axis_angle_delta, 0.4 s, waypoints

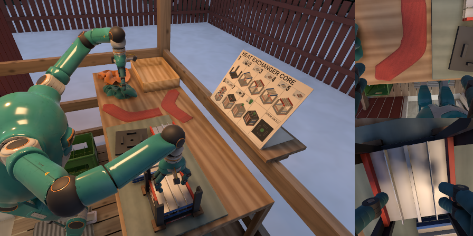R 559 -383 121, 1 0 -100, -100 0 -1, 69, tips 0 -44 145, 12 42 147, -12 42 147. L 439 207 244, 0 0 -100, 0 -100 0, 126, tips 0 75 145, 12 -74 147, -12 -74 147. Camera 436 -808 770, 23 75 -61, 96 -26 4

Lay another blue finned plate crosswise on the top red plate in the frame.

right position: -1.0 2.5 6.8; rotation: 0.00 0.00 -1.00 17.7; gripper: 8.1; thumb: 0.0 -0.5 0.0; index: 0.0 0.7 0.0; middle: 0.0 0.6 0.0
left position: 0.0 0.0 0.0
